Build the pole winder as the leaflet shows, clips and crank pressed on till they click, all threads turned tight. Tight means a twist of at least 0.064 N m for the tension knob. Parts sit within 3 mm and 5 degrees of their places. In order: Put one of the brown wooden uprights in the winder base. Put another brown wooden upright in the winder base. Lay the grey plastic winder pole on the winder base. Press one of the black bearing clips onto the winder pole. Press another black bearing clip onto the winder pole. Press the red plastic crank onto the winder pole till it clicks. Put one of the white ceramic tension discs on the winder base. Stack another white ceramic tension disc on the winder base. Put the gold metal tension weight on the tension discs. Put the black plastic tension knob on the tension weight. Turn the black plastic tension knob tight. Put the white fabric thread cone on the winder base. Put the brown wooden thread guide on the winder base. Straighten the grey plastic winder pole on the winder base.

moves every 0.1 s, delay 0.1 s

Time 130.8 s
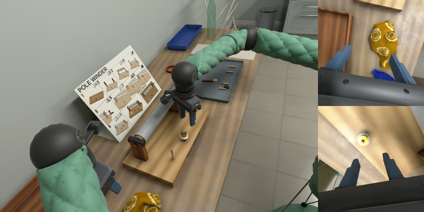C539 R512654415500600500442500582046e602616508 L448620327502596528587512452082e505624215

R537502549500492500500
R536501548500492500500
R535501547500492499500
R535502548500492499496
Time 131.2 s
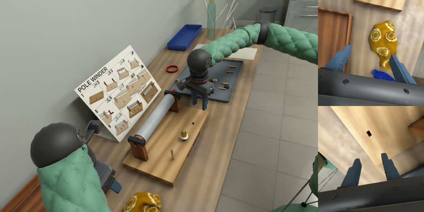C539 R527655436499600500433500574043e623619521 L448620327502596528587512452082e505624215

R536502550500492500500
R536502550500492500500
R535502548501492500500
R536502549501492499497
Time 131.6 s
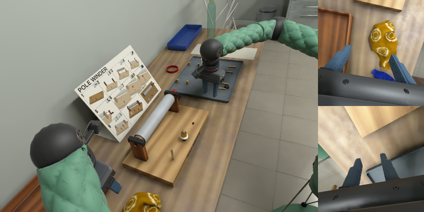C539 R543657458499600500424500565039e648622530 L448620327502596528587512452082e505624215

R535501548500492499500e551503512
R535501548500492500500e551501509
R536502549500492500500e552504507
R535504548500492500500e552503505
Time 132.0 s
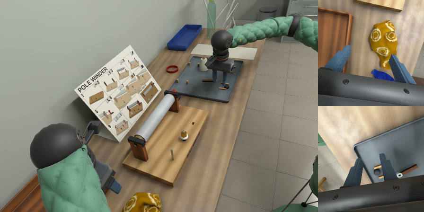C539 R558658478500600500417500555036e672623535 L448620327502596528587512452082e505625215

R530513540500494500500e542509502
R522521530501495500497e529512500
R512525516501497499497e514513500 Le497500503
R504517506500499500500
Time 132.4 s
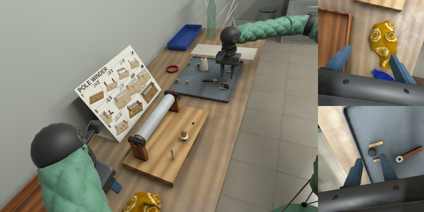C539 R569665493500600500412500548036e687626535 L448620327502596528587512453082e505624215

R501510501
hold
R502499499
hold
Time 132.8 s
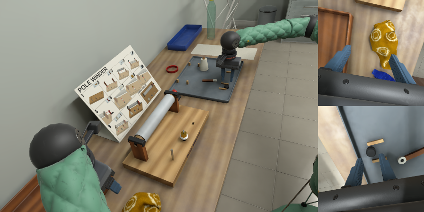C539 R569669494500600500412500547033e688627535 L448621327502596528587512452082e505625215

hold
hold
hold
R501505500
R500512500
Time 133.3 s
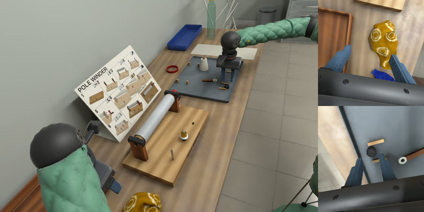C539 R569670494500600500412500547033e688628535 L448621327502596528587512452082e505625215

R500515500
R500514500
R501513500
R502512500
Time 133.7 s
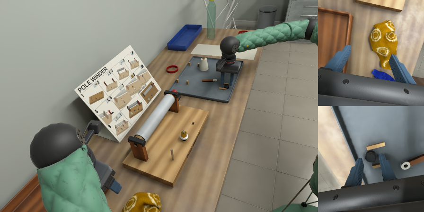C539 R569676494500600500412500547033e688631535 L448621327502596528587512452082e505625215

R502510500
R501507500
hold
R501500500
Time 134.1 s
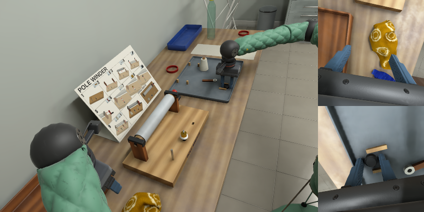C539 R569680494500600500412500547033e688633534 L448621327502596528587512452082e505625215

R501499500500500500467
hold
hold
hold
hold
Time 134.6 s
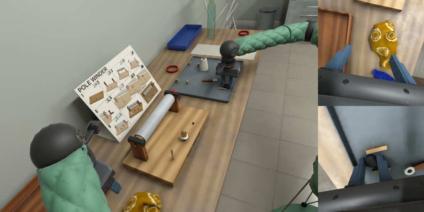C539 R569680494500600500412500547024e688633534 L448621327502596528587512452082e505625215

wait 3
R501492500
R500484498500499500500
R496477492500496500500
R491475485500492500500
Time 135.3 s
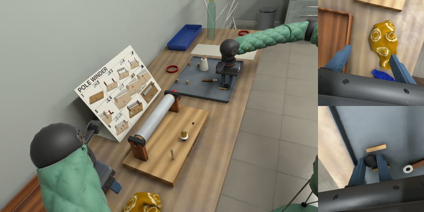C539 R568676493500600500411500546024e686631535 L448620327502596528587512452082e505625215

R482478473500484500500e466491500
R474484462500478500500e453494498
R470487456500475500500e447497496
R468488452500473501500e443498493
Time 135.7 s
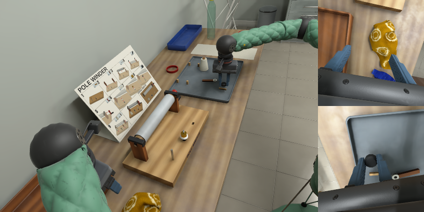C539 R559668480500600500402500522024e669627534 L448621327502596528587512452082e505625215

R469487453500473501500e441496489
R468486451500472500500e438495486
R468487451499472500500e440495484
R468488452499473501500
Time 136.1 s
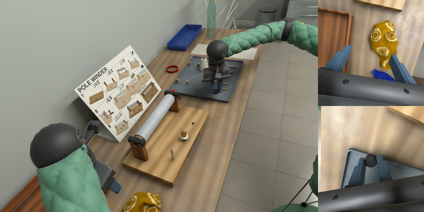C539 R544663460501600500402501481024e645624529 L448620327502596528587512452082e505624215

R468487452500472501500
R468486452500472500500
R469487452500473500500
R468487452500473501500
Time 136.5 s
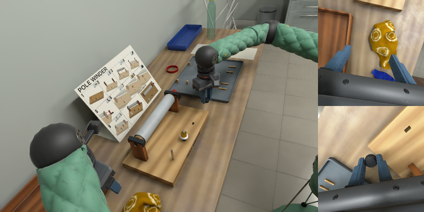C539 R529658439501600500418501443024e620622519 L448621327502596528587512452082e505625215

R468487452500472501500
R468487452500472500500
R468487453500473500500
R469489454499474501500
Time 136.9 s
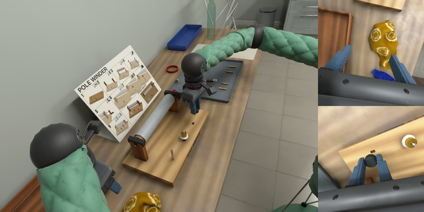C539 R515653419501600500448501414024e599618505 L448621327502596528587512452082e505625215

R475497462499478501500
R482505472500483501500
R491511485500491501500
R498513494
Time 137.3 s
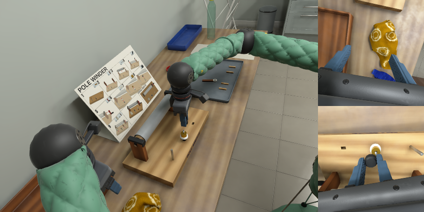C539 R504653404501600500476500403024e588618496 L448621327502596528587512452082e504624215

R501509499
R501502500500500500500
hold
hold
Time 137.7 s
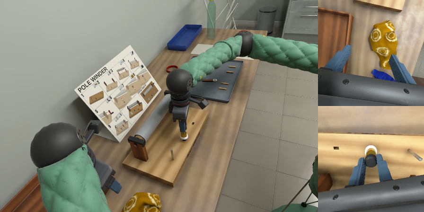C539 R503657403500600500477500403024e588620495 L448620327502596528587512452082e505624215

hold
R502500501
R501502501500500501500
R501503501
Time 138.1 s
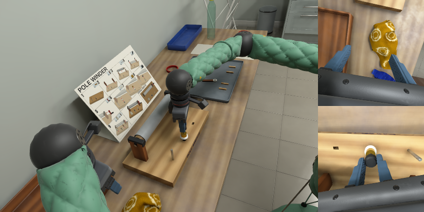C539 R503657403500600500477500403024e588620496 L448621327502596528587512452082e505624215

R501504500
R502504500
R502504500
R501504500
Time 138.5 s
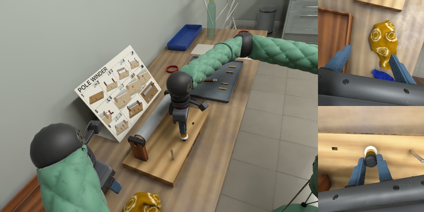C539 R503660404500600500477500403024e588622496 L448621327502596528587512452082e504624215

R501504500
R502502499
R502502500
R501498500
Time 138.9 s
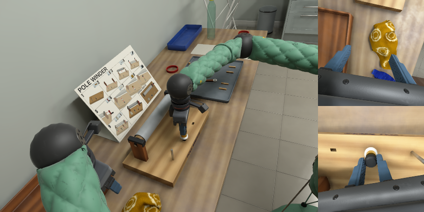C539 R503661403500600500477500403024e588622496 L448621327502596528587512452082e505624215

hold
hold
hold
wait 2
R501499499500521500500
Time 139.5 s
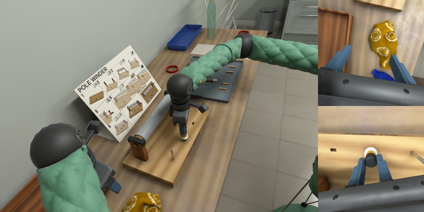C539 R503661403500600500477500403024e588622496 L448621327502596528587512452082e505624215

R501499499500543500500
R501499499500553500500
R501499499500552500500
R501499499500553500500
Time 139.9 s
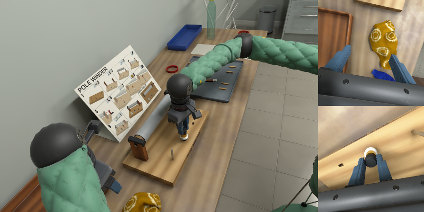C539 R503661403500600500420500441024e588622496 L448621327502596528587512452082e505624215

R501499499500552500500
R501499499500552500500
R501499499500553500500
R501499499500553500500
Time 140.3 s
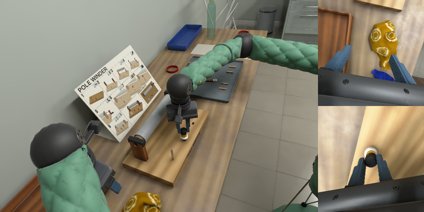C539 R503661404500600500401500514024e588622496 L448621327502596528587512452082e505625215

R501499499500554500500e497506497
R501499499500553500500
R501499499500552500500
R501499499500553500500
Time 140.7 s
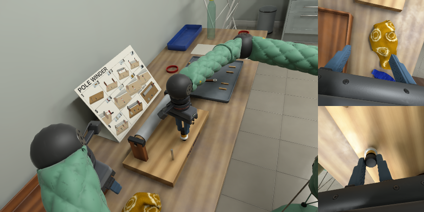C539 R503661403501600500440500580024e588623496 L448620327502596528587512453082e504625216

R501499499500552501500
R501499500500553501500
R501499500500552500500e497507496
R501499500500553500500
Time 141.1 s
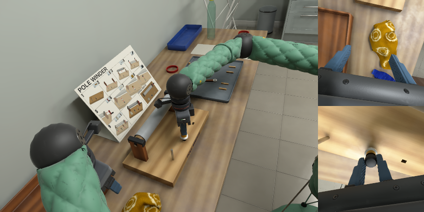C539 R503661403501600500514500599024e588623496 L448621327502596528587512453082e505624215

R501499499500552501500
R501499500500553500500
R501499500500553500500
R501499500500552500500
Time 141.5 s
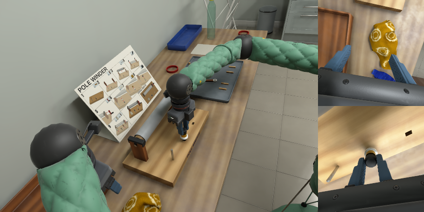C539 R503662403500600499580500561024e588624496 L448621327502596528587512452082e505624215

R501499500500553500500
R501499500500553500500
R501499500500549500500
R501499500500530500500
